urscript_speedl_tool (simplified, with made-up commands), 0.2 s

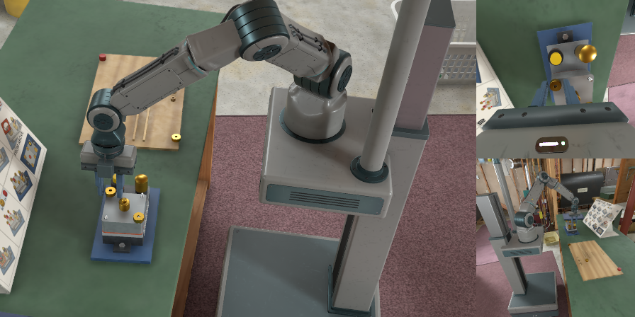R -190 1182 1142, 0 100 -3, 100 0 -7, 31. Base. Camera 1286, 5 68 73, 100 -8 0

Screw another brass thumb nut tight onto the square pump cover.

speedl(in_tool([-0.002, -0.001, 0.002, -0.05, -0.04, -2.06]), a=5)
rq_move(183)
set_base([0.000, 0.000, 0.00])
